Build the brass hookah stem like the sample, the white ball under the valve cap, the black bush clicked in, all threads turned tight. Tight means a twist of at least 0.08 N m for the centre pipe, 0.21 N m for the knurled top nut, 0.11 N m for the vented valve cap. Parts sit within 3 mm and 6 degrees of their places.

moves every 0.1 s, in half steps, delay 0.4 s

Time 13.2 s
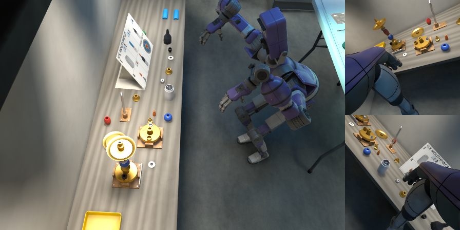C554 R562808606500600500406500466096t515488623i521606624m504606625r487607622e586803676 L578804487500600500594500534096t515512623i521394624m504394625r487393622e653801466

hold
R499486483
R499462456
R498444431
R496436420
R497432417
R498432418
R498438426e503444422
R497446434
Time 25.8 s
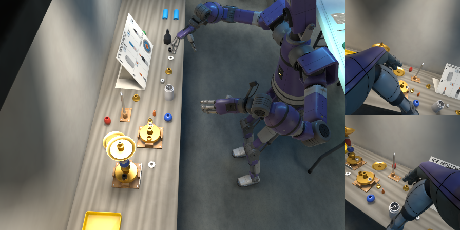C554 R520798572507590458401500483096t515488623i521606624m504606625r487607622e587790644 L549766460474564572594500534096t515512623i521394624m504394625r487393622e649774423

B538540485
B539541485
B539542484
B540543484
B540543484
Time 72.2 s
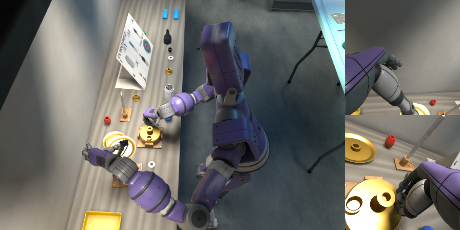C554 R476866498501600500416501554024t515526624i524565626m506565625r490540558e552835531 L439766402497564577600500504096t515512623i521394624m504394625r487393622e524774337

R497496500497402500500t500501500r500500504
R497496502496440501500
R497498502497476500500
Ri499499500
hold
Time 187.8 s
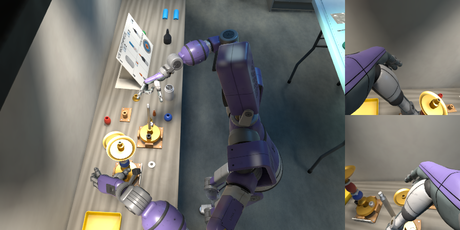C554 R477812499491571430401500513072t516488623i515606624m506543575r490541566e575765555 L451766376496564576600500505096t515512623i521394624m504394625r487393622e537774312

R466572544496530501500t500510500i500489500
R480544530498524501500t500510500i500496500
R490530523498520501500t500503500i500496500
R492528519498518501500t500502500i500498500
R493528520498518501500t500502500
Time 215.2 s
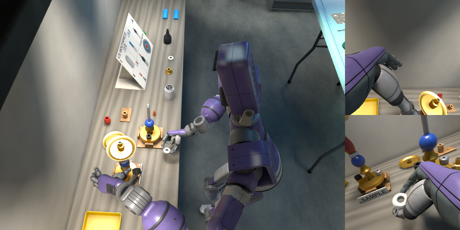C554 R501860458462560430412500547021t516522624i515570626m507544567r490541560e588819532 L451766376496564577600500505096t515512623i521394624m504394625r487393622e537773313

R500468520501488502500
R500472520500488500500
R497472520502488499500t500506499
R498472517502490499500t500505499i500495499r500500501
R499470516501490502500m500500501
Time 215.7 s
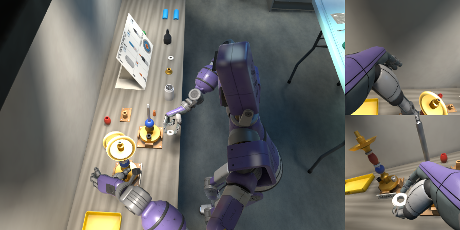C554 R504840470488558419401500515020t516522624i515570626m507544567r490541559e578779554 L451766376496564577600500505096t515512623i521394624m504394625r487393622e537773312

R497468520501490502500
R497466525502488499500
R500464526502488499500e466414488
R500464520502486499500e458408482
R499462521503486500500e462408476
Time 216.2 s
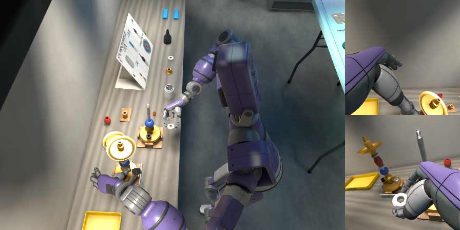C554 R504833475495559419400499505021t516522624i515570626m507544567r490541560e575765555 L451766376496564576600500505096t515512623i521394624m504394625r487393622e537773312

R497460522502486499500e462416471
R488446534506480501500e460404458
R472424552511472501500e443378430
R447412559514464502500e434384417
R419418552517462502500e437432435
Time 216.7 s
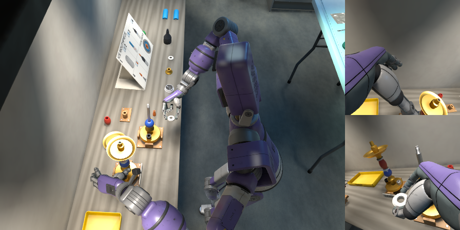C554 R504823481505561421400500494021t516522624i515570626m507544567r490541560e566744552 L451766376496564576600500505096t515512623i521394624m504394625r487393622e537774313

R399440540519466505500e446488469
R382460530520472507500e440522488
R391478519518480507500e440536494
R408488508513486507500e445534492
R441498502509494505500t500506499i501494499e461524492
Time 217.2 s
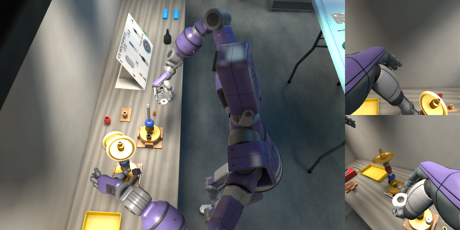C554 R492805494524570433406500467021t516522624i515570626m507544567r490541560e553719536 L451766376496564576600500505096t515512623i521394624m504394625r487393622e537773313

R473496501504498505500t500505499
R494498502
hold
Rm500500501
hold
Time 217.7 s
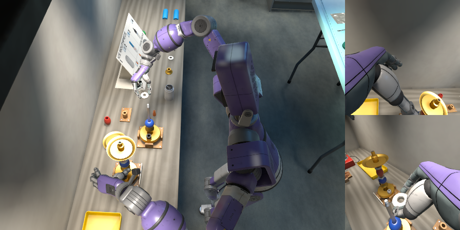C554 R470801497529579446412501453021t516522624i515570626m507544567r490541560e539725533 L451766376496564576600500505096t515512623i521394624m504394625r487393622e536774312

R502502496
R511504479
R519506460
R522510450499500498500
R522514453
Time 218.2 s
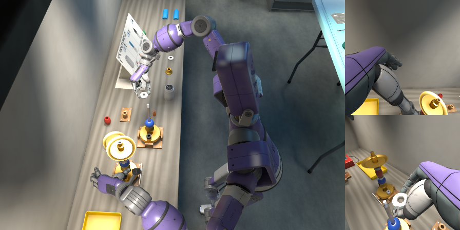C554 R470801498529579446412500453021t516521624i515570626m507544568r490541560e539726533 L451766376496564576600500505096t515512623i521394624m504394625r487393622e537774312

R512520470
R506526488
R502532499
R500532500
R498538501500502500500
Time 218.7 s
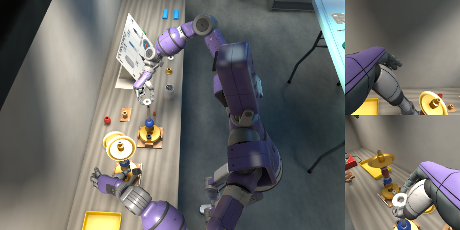C554 R475803488529579446412501453021t516521624i515570626m507544568r490541560e540724533 L451766376497564576600500505096t515512623i521394624m504394625r487393622e537774312

R500546500
R500564500
R500580500
R500590500
R500590500
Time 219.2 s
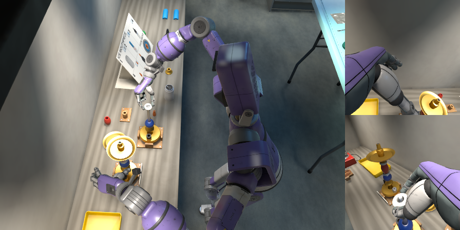C554 R475812487529579445411501454021t516521624i515569626m507544568r490541560e538728534 L451766376496564576600500505096t515512623i521394624m504394625r487393622e536774313

R500580500
R500570500
R500542500
hold
hold
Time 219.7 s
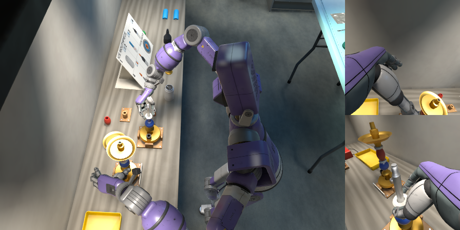C554 R475833487529578445411501454021t515521624i515569625m507544568r490541560e532742536 L451766376496564576600500505096t515512623i521394624m504394625r487393622e536774312

hold
Rt500505499i500497499
Rt500502500i500499500
Rt500499500i500501500
R498498504t500498500i500501500
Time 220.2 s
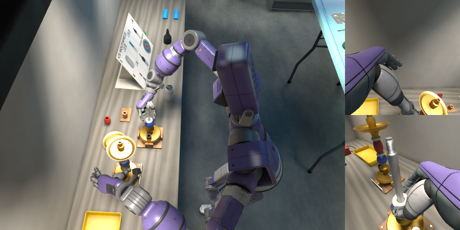C554 R475840487529579445411500454021t516521624i515569625m507544568r490541560e529749537 L451766376496564576600500505096t515512623i521394624m504394625r487393622e537773312

R487490523t500498500i500502500
R477480546t500497500i500503500
R477476566t499495500i500507500m500500501r500500501
R483480576t499491500i500511500m500500503r500499504
R492490585t499493500m500499504r500499505
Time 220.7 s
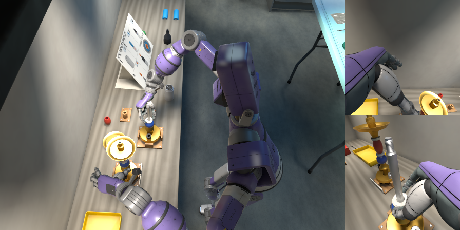C554 R475840488529579445411501454023t516519624i515570625m507544568r490541560e529749537 L451766376497564576600500505096t515512623i521394624m504394625r487393622e537774312

R500498591m500500504
R505502592t500499500m500500503r500500503
R507500591
R505500579
R503500563
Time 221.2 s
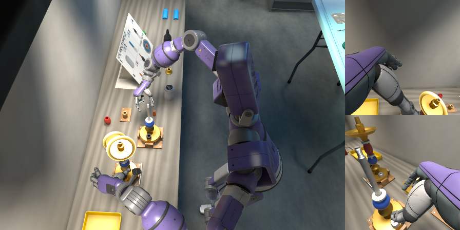C554 R470835506529579445411500454037t515511624i515582625m507543572r490540564e530749537 L451766376496564577600500505096t515512623i521394624m504394625r487393622e537774312

R501500534
hold
hold
hold
R498500501
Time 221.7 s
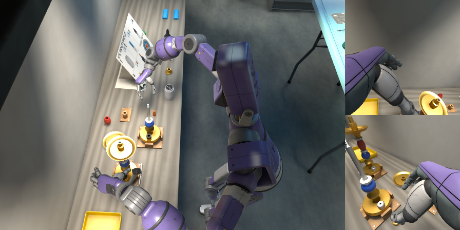C554 R471835526529579445411500454038t515511624i515582625m507544574r490540566e531756539 L451766376496564576600500505096t515512623i521394624m504394625r487393622e537774312

R498496507501502502500
R495492516504508505500
R494486528506514508500
R492482539506520511500
R491476550507526512500
R492476559507534515500
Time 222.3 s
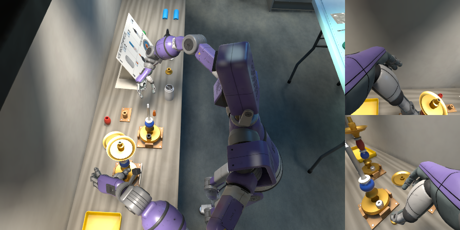C554 R471835527528579445411500455038t515511624i515582625m507544574r490540566e531757539 L451766376496564576600500505096t515512623i521394624m504394625r487393622e537774312

R494474565508538517500
R500476568506542518500e568482529
R504478570505546519500e572486528
R508486562502548516500e575498528
R510494553498548514500
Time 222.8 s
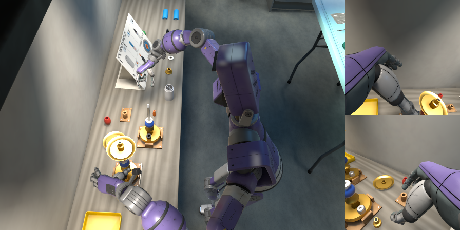C554 R468830539506584446403492476038t515511624i515582625m507544574r490540566e540752544 L451766376497564577600500505096t515512623i521394624m504394625r487393622e537774312

R511502540493548513500
R508512524489548511500
R502520503485544507500
R497526482482540503500
R489526460481534502500
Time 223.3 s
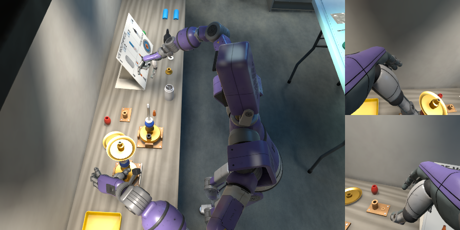C554 R468826556473583452404478517038t515511624i515582625m507544574r490540566e558751552 L451766376497564577600500505096t515512623i521394624m504394625r487393622e537773313

R482524441477528500500
R477522421476520498500
R473514412479514496500
R470506402481508495500e490564490
R472498401482504496500e484554489
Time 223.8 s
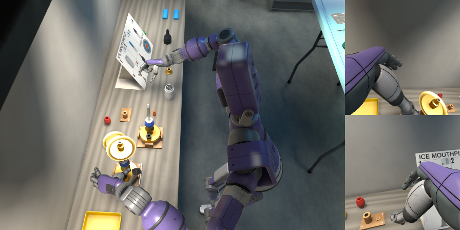C554 R467831552452575454417480552038t515511624i515582625m507544574r490540566e573763555 L451766376497564576600500505096t515512623i521394624m504394625r487393622e537773313

R475492406485500497500e479546489
R478488413488498497500e479540489
R483486425490496497500e479530489
R488488439493496498500e480524490
R493490458496498498500
